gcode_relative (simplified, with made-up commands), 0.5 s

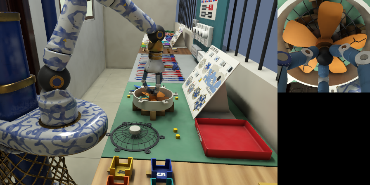R 356 291 906, 0 0 -100, -39 -92 0, 21, tips 0 -17 146, 17 9 147, -17 9 146. Base. Camera 612 -569 1256, -33 87 -38, 93 36 1

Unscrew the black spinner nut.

G91 G1 X0.2 Y0.6 Z0.3 A0.4 B-0.4 C36.5 S6.5
M100 (middle) 0.2 0.7 1.2
